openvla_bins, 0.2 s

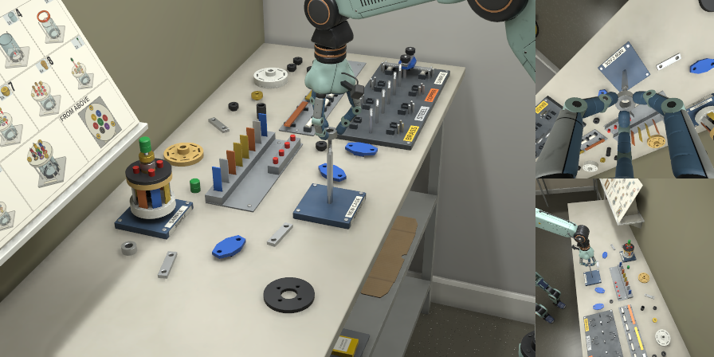R 121 -99 1654, 3 85 53, -100 3 1, 24, tips 0 -20 146, 18 11 146, -17 9 145. Base. Camera 977, -4 -85 -52

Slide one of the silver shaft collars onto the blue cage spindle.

129 144 138 128 128 128 17 128 128 128 128 128 128 128 128 128 128 128 128
